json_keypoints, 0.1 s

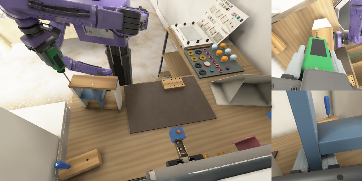R 451 88 101, 98 17 1, 17 -98 0, 20. L 476 -26 427, 1 0 -100, -98 17 -1, 46. Base. Camera 791 418 799, -54 -15 -83, -25 97 -2
{"right": {"points": [332.6, 67.3, 100.6, 447.2, 108.1, 101.2, 454.3, 68.3, 101.2]}, "left": {"points": [474.5, -25.8, 547.0, 443.4, -20.5, 426.6, 508.6, -32.0, 427.4]}, "base": [0.0, 0.0, 0.000]}

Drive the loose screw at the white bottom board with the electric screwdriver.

{"right": {"points": [333.1, 66.7, 100.4, 449.4, 98.2, 100.6, 453.0, 78.5, 100.6]}, "left": {"points": [477.2, -26.6, 535.2, 450.1, -20.9, 415.1, 505.1, -31.4, 415.3]}}
